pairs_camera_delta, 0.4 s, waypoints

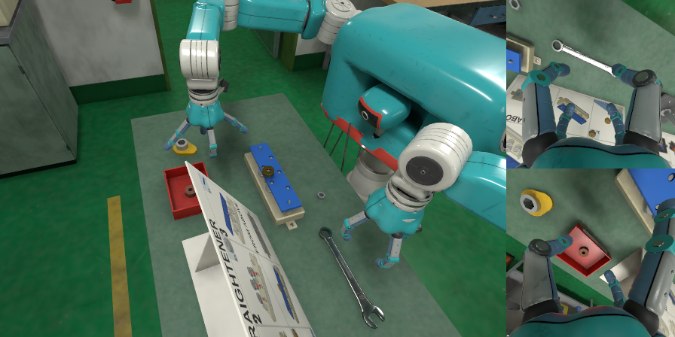R -110 -65 708, -6 66 75, 35 72 -60, 70, tips 0 -42 123, 96 0 108, 0 41 123, -95 0 110. L 221 125 534, -5 66 75, 100 4 3, 80, tips 0 47 123, 46 0 123, 0 -47 123, -47 0 123. Base. Camera 640, 5 -66 -75

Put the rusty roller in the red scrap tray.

done
